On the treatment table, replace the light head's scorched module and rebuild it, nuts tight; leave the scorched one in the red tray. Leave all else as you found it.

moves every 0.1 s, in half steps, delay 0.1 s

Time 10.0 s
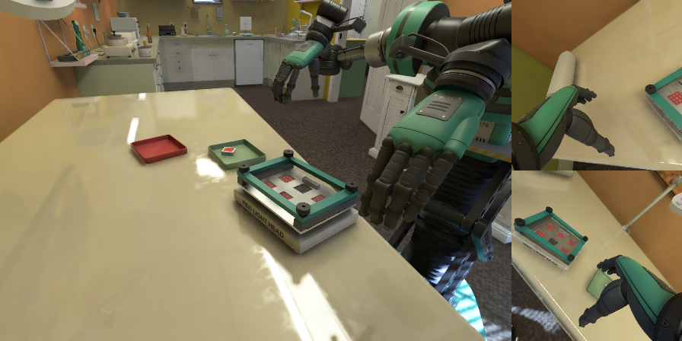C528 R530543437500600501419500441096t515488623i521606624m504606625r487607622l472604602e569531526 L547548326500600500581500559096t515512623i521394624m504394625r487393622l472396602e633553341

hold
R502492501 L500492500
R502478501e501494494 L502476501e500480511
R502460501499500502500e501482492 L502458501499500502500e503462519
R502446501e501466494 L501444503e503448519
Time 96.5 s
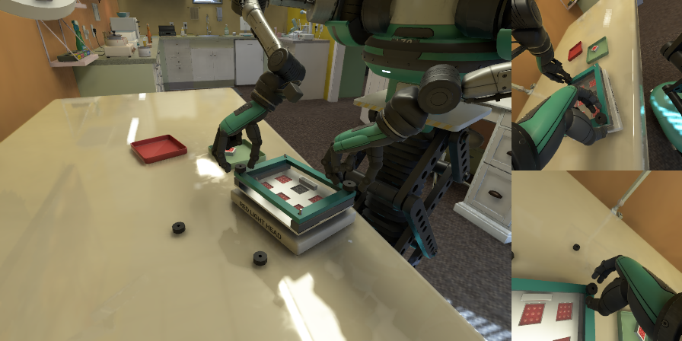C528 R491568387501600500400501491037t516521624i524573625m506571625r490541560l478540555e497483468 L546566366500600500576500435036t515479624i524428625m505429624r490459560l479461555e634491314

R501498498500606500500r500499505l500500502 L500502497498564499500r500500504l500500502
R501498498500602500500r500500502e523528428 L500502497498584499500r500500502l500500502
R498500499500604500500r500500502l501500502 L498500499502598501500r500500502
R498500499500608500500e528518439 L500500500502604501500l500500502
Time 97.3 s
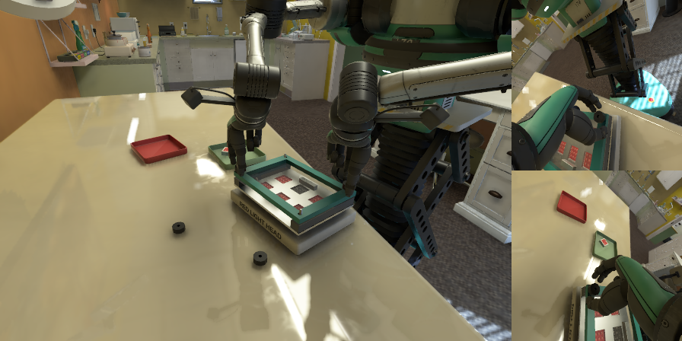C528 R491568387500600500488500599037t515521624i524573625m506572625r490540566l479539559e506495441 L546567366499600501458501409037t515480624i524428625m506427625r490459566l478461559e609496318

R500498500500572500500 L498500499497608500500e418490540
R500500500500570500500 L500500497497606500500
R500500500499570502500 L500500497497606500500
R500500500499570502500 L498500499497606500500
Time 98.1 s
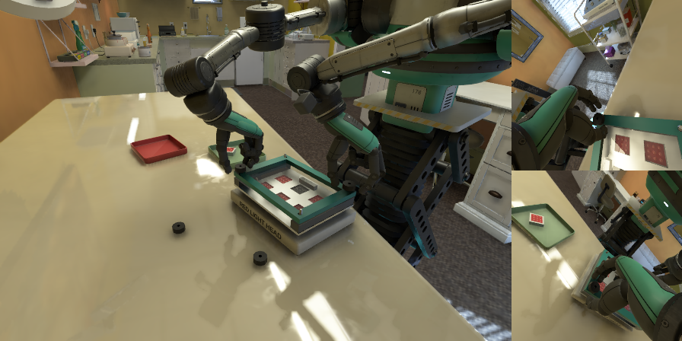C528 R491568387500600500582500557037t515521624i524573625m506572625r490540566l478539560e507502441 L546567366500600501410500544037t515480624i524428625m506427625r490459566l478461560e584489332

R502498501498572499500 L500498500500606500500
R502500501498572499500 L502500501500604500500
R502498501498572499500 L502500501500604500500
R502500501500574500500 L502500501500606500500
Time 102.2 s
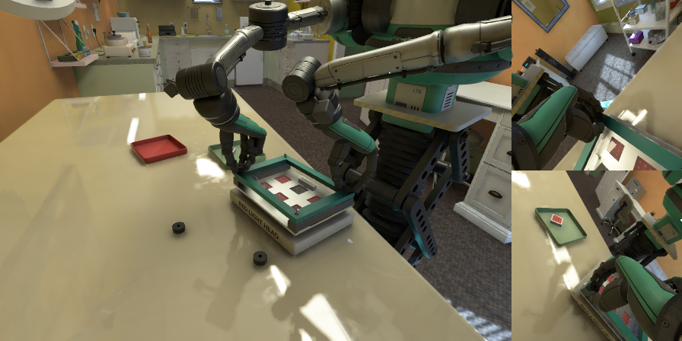C528 R492569387501600500555500583016t514532623i524564625m506562624r490542557l478541551e508501438 L546567366500600500400500491016t512470624i523439624m506440624r490459557l479459551e588495329

R496500499500428503500 L501502496500394500500
R494500501499426502500 L502502494500392500500
R494500501499422502500 L502502494500392500500
R494502501500412500500 L502502497500392500500
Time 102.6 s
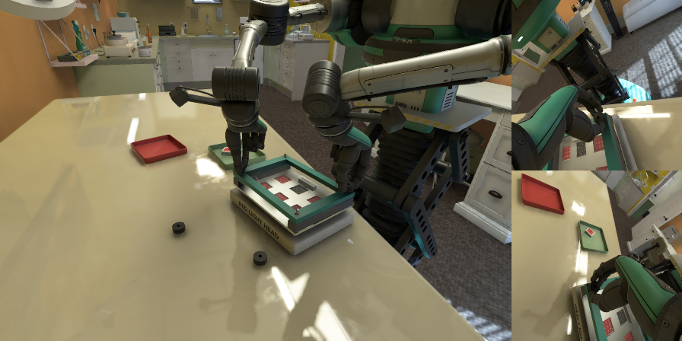C528 R492569387501600500504500600016t514532623i524564625m506562624r490543556l478542551e507498439 L545567366500600500436500423016t514470624i523438625m506440624r490458556l478459551e600497322

R496502499500402500500 L502502497500394500500
R494502501499396502500 L504502498500394500500t506478492r499499499l500499500
R494502501499394502500t506521492 L504502498500394500500e590480483
R496502499500396500500 L503500500500400500500t505479493
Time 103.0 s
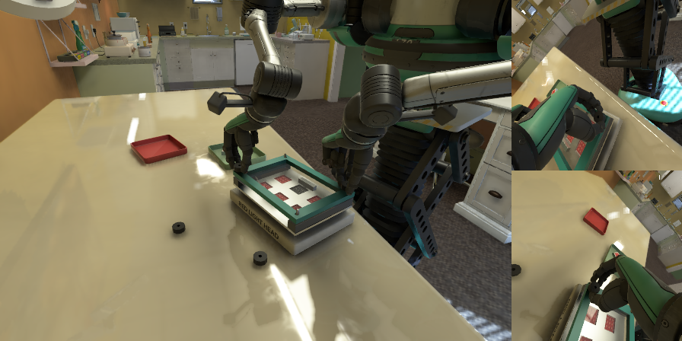C528 R492569387500600501438500579016t513531624i523562625m506561624r490543556l478542551e503491445 L545567366500600500509500400015t514469624i523438625m505439624r490458556l478459551e619497316

R497502500498400499500t507523492i499491497m500492496 L503500500500408500500
R498502499498398499500 L503500502502426501500
R498502499498394499500 L503500502502446501500
R498502499498390499500e486468586 L503500502502468501500
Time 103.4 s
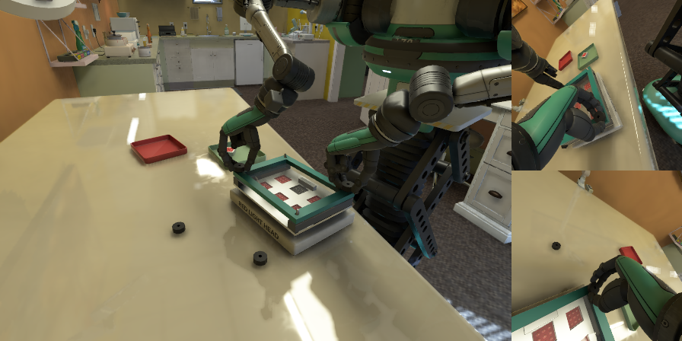C528 R491569388500600501401500515016t514530624i524562625m506560623r490543556l478542551e499484458 L545567365500600500568500427016t515469624i523438625m505439624r489457556l478458551e632492314

R501502498498392499500 Lt504480493
R501502498498412499500
R504502498497438498500t504524491i498491497m500494498e496512558 Lt504481494
R504500498497466498500
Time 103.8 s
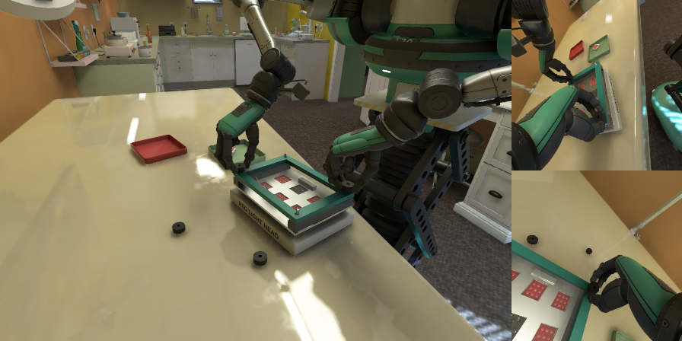C528 R491569388499600502417500444016t516530624i524562625m506559623r490543556l478542551e497478474 L545568365499600500578501437016t514469624i523438625m505439624r489457556l478458551e634492314

hold
R502502497 L503500502
hold
Rt501520493i498491497m500495497 Lt503484495i499509497m500508496
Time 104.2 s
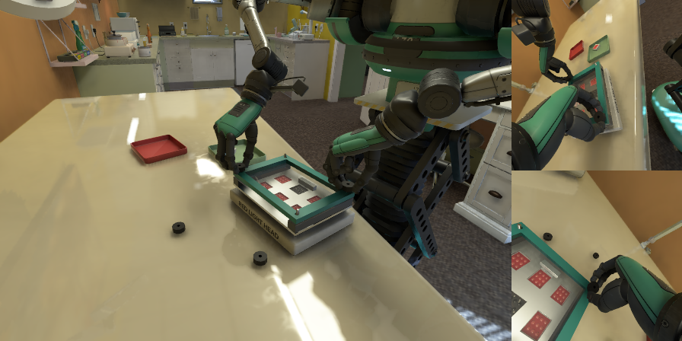C528 R491569388499600501427500432016t517530624i524562625m506559624r490543556l478542551e497480479 L545567365499600500578501437016t514470624i523438625m505440624r489457556l478458551e634491314

R502500497t500509498i499496499m500498499 L503498502t501493498i499504499m500503499
R502498497498504499500t500499500i500501500m500501500 L502498501t500501500i500499500m500499500
R504498498498506499500 L502496501m500499500
R504498498498510499500t500499500i500502500m500502500 Lt500502500i500498500m500499500
R504496498498522499500t501499500i500503500m500503500 L500494500t501502500i500498500m500498500
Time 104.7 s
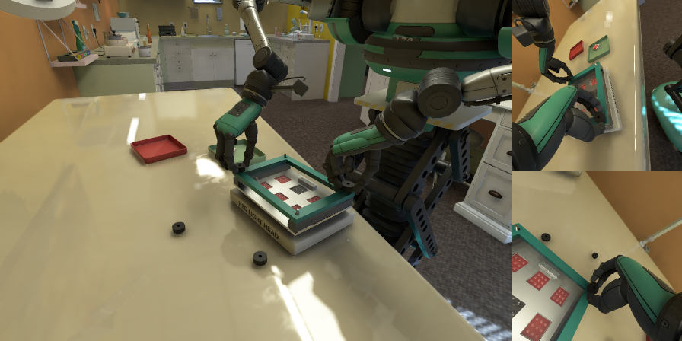C528 R491569388499600501425500434020t517527624i524564625m506561624r490543556l478542551e497480478 L545567365500600500578500437020t514471624i524436625m505437625r489457556l478458551e634491314

R504494498498536499500t501497500i500505500m500506500 Lt501504500i500496500m500496500r500500501
R503498500498564499500t500493500i500507500m500510501r500500503l501498503 L500496500t501507500i500492500m501490500r500501502l500500503
R500500500500592500500t499494500r500499504l500498505 Li500494500r500502506l501502505
R500500500500608500500t498496500m500506501r500498507l500499504 L498500499500514500500m501494500r500501504l501503506
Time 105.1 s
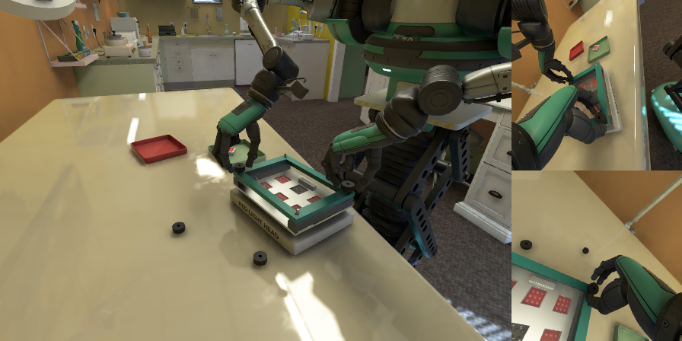C528 R491568387500600500406500466032t517523624i524570625m506569624r490543557l479540552e497482473 L545566365500600500578500437031t515477624i524430625m506430625r490458557l478458552e634491314

R501500498500612500500i500502500r500499504l500500502 L500500497498532499500i500499500m500499500r500501506l500502503
R501500498500608500500t499500500r500500503l500500502 L500502497498556499500r500501505l500500502
R501498498501604498500r500500502 L501502498500580500500l500500502
R500500500501606498500r500500502e524528434 L500500500500596500500
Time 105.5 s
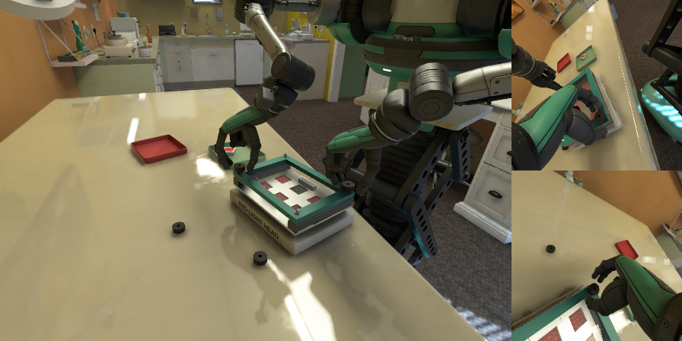C528 R491568387500600499410500544037t515520624i524573625m506572625r490542563l478540556e499488456 L545567365500600499555499416036t515479624i524428625m506427625r490460564l478460557e631492314

R500500500500608500500l501500502e527516433 L497500500500602500500r500500501
R500500500500606500500r500499501 L498500499500606500500l501500501
R498496499500598500500r500499501 L498498499500606500500
R499500502500588500500r500499501l500500501 L500500500500606500500
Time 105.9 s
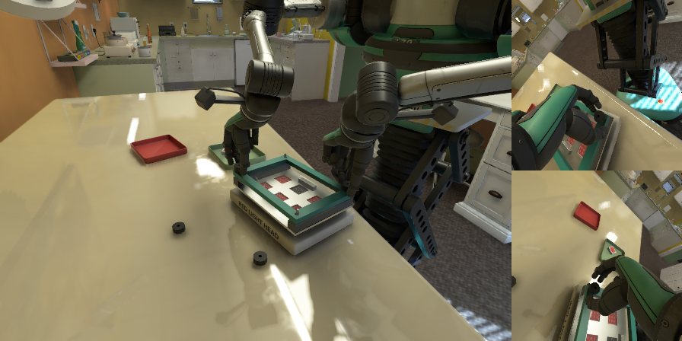C528 R491568387500600500468500595037t515521624i524573625m506572625r490541565l479540558e505493443 L545566365499600500482500402036t515479624i524428625m506428625r490460566l478460559e615496316

R499500502500578500500 L500500500500606500500e412496536
R500500500500572500500r500500501 L500500497498608499500
R500498500500570500500 L500500497497608500500
R498498499500570500500 L500500497497606500500
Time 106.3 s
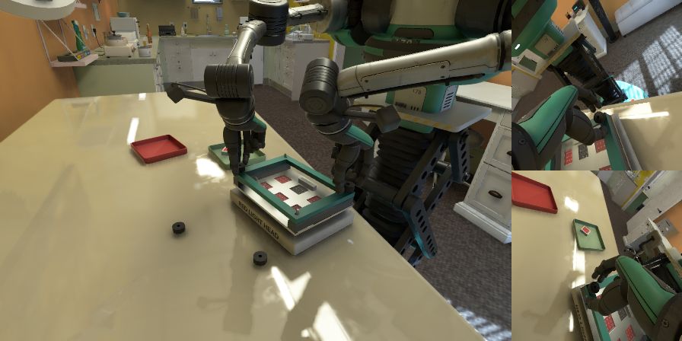C528 R491568387500600500526500597037t515521624i524573625m506572625r490540566l478539559e508499438 L545566365500600501417501444036t515479624i524428625m506428625r490460566l479460559e597496323

R500500500498570499500 L498500499497606500500
R502500501497570500500 L498500499497606500500e453462536
R499500502499570502500 L500500497497608500500
R499498502500570500500 L498498499497608500500e471442528
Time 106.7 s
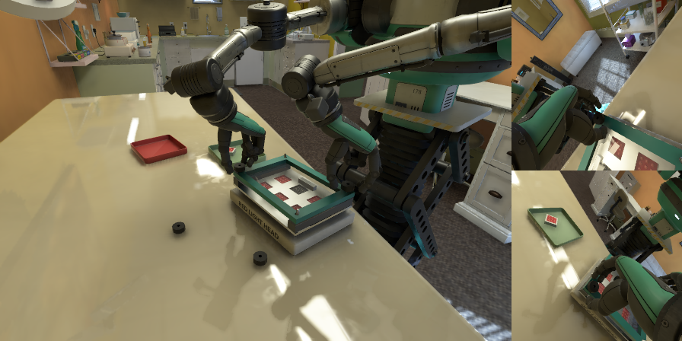C528 R491568387500600500571500570037t515521624i524573625m506572625r490540566l478540559e508502440 L545566365500600501402500519036t515479624i524428625m506428625r490460566l479460559e586492331

R500500500498570499500 L502502501500606500500e478444524
R500498500498570499500 L501500498500606500500
R502498501498570499500 L502498501500606500500
R502498501500570500500 L502498501500604500500
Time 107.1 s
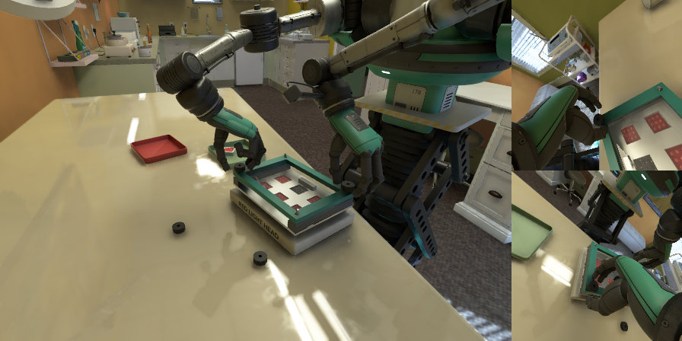C528 R491568387500600500597500525037t515521624i524573625m506572625r490540566l478540559e503504448 L545567365500600500445500584036t515479624i524428625m506428625r490460566l479460559e582481335

R502498501500572500500 L500498503500604500500
R502500501498578499500 L502498501502606501500
R502500501498588499500 L503500502502606501500
R502500501498598499500 L503500502500604500500
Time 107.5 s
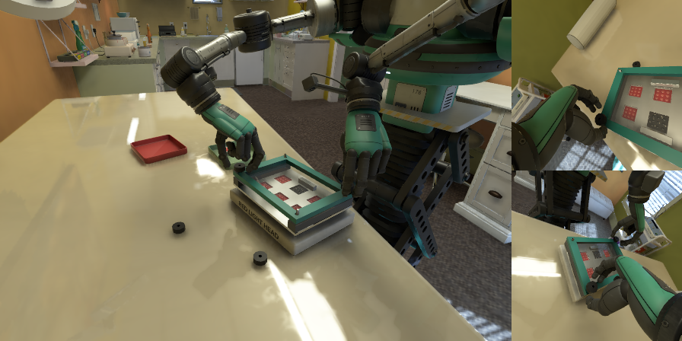C528 R491568387500600500595500469037t515521624i524573625m506572625r490540566l478540559e499505463 L545566365500600500521500598036t515479624i524428625m506428625r490460566l479460559e588474332

R502500501497606500500 L502500504500604500500e577488456
R502502501497604500500 L501500506502600501500e601524439
R503504500498598499500 L500500503503594502500e618548439
R504502498498586499500 L501502498503582502500e616558449
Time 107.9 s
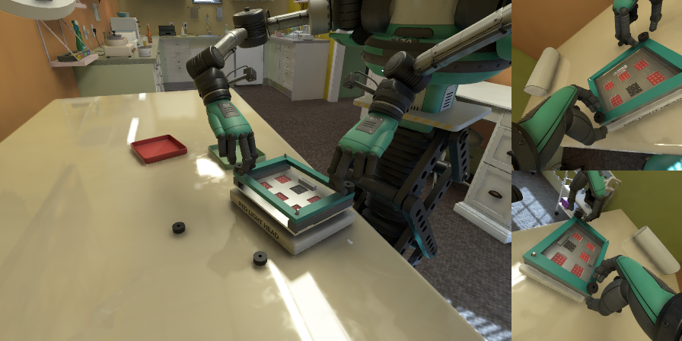C528 R491568388500600500547501412037t515521624i524573625m506572625r490540566l478540559e497504484 L545567366501600500582500557036t515479624i524428625m506428625r490460566l479460559e604472323

R506504499498568499500 L500504497500564503500e593556468
R501500498498546499500 L497500498500542503500e564536481
R499502502500524500500e501502508 L497500498502520501500
hold
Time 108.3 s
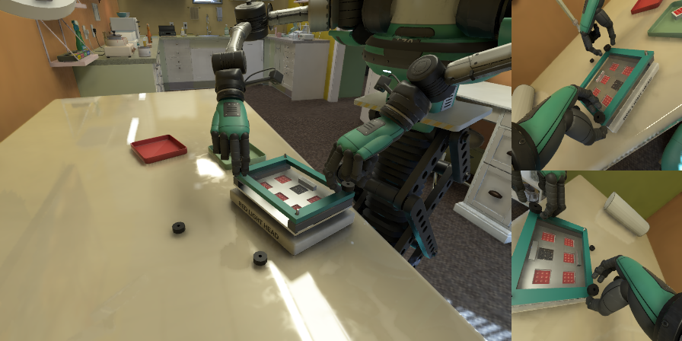C528 R491569387500600500505500400037t515521624i524573625m506572625r490540566l478540559e498500492 L545567365500600500598500518036t515479624i524428625m506428625r490460566l479460559e623482315

L498500499500500500500
hold
hold
hold
R499500504
